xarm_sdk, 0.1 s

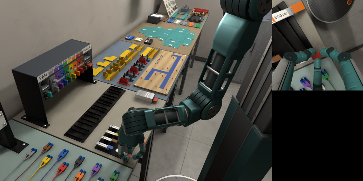R 349 53 29, -5 2 -100, -13 99 3, 15, tips 0 -15 153, 13 8 153, -14 8 154. Base. Camera 395 551 684, -8 -81 -58, -100 4 7
arm.set_servo_cartesian([349.3, 53.2, 29.1, 178.4, -2.5, -172.6])
arm.set_gripper_position(85)
arm.move_thumb(0.0, -15.2, 153.4)
arm.move_index(13.5, 7.8, 152.8)
arm.move_middle(-14.1, 8.1, 153.9)
base.move(0.0, 0.0, 0.0)

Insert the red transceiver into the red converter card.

arm.set_servo_cartesian([349.3, 53.2, 30.1, 178.4, -2.5, -172.5])
arm.set_gripper_position(2)
arm.move_thumb(0.0, -10.8, 150.8)
arm.move_index(9.1, 5.3, 150.2)
arm.move_middle(-7.1, 4.2, 149.8)
